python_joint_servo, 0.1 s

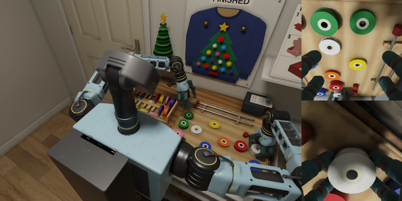R joints 78 77 -85 97 -93 84 -17, 453 -427 30, 0 0 -100, -80 -59 0, 41, tips 19 -28 130, 19 29 131, -19 29 130, -19 -29 131. L joints 106 18 -103 83 -63 64 61, 501 -46 148, 1 -39 -92, 100 3 0, 73, tips 19 45 131, 19 -45 131, -19 -45 131, -19 45 131. Torso joints 636. Base. Camera -216 -259 802, 63 40 -66, 51 -86 -4
right.servo_j([1.367, 1.353, -1.490, 1.684, -1.631, 1.459, -0.303])
right.gripper.move(0.041)
right.move_thumb(0.019, -0.028, 0.130)
right.move_index(0.019, 0.029, 0.131)
right.move_middle(-0.019, 0.029, 0.130)
right.move_ring(-0.019, -0.029, 0.131)
left.servo_j([1.858, 0.320, -1.799, 1.450, -1.091, 1.119, 1.059])
left.gripper.move(0.073)
left.move_thumb(0.019, 0.045, 0.131)
left.move_index(0.019, -0.045, 0.131)
left.move_middle(-0.019, -0.045, 0.131)
left.move_ring(-0.019, 0.045, 0.131)
torso.move(0.636)
base.move(0.000, 0.000, 0.000)

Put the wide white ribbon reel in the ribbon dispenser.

right.servo_j([1.404, 1.378, -1.440, 1.720, -1.556, 1.489, -0.379])
right.gripper.move(0.026)
right.move_thumb(0.019, -0.016, 0.127)
right.move_index(0.019, 0.010, 0.126)
right.move_middle(-0.019, 0.011, 0.125)
right.move_ring(-0.019, -0.010, 0.126)
left.servo_j([1.859, 0.322, -1.799, 1.452, -1.091, 1.118, 1.059])
left.gripper.move(0.074)
left.move_ring(-0.019, 0.044, 0.131)
